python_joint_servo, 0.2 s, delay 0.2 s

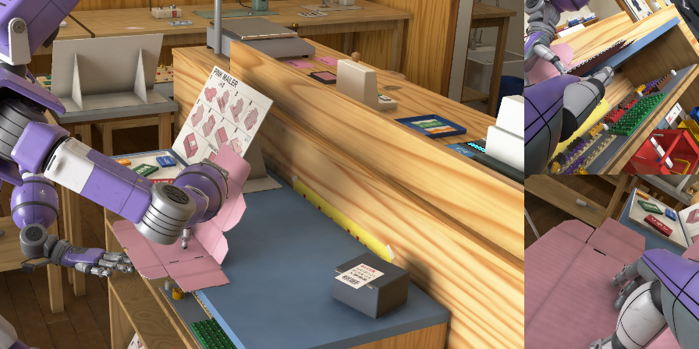R joints 82 32 -76 90 90 -58 -38, 447 -5 818, -13 1 -99, 6 100 0, 62, tips 16 11 125, 21 104 125, 5 72 124, -13 66 121. L joints 54 41 -116 106 -76 -60 117, 272 14 698, 46 -37 -81, -63 51 -59, 28, tips 55 -104 74, 26 -141 100, 4 -153 102, -18 -147 95. Torso joints 432. Base. Camera -124 -1613 1670, 41 83 -37, 90 -43 3
right.servo_j([1.431, 0.561, -1.330, 1.578, 1.566, -1.009, -0.656])
right.gripper.move(0.062)
right.move_thumb(0.016, 0.011, 0.125)
right.move_index(0.021, 0.104, 0.125)
right.move_middle(0.005, 0.072, 0.124)
right.move_ring(-0.013, 0.066, 0.121)
left.servo_j([0.945, 0.713, -2.022, 1.843, -1.323, -1.045, 2.039])
left.gripper.move(0.028)
left.move_thumb(0.055, -0.104, 0.074)
left.move_index(0.026, -0.141, 0.100)
left.move_middle(0.004, -0.153, 0.102)
left.move_ring(-0.018, -0.147, 0.095)
torso.move(0.432)
base.move(0.000, 0.000, 0.000)

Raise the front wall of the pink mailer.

right.servo_j([1.423, 0.559, -1.337, 1.558, 1.564, -1.012, -0.666])
right.gripper.move(0.047)
right.move_thumb(0.015, 0.015, 0.125)
right.move_middle(0.004, 0.069, 0.125)
right.move_ring(-0.013, 0.058, 0.121)
left.servo_j([0.909, 0.726, -2.000, 1.926, -1.313, -1.112, 1.959])
left.gripper.move(0.029)
left.move_thumb(0.056, -0.103, 0.075)
left.move_index(0.027, -0.144, 0.096)
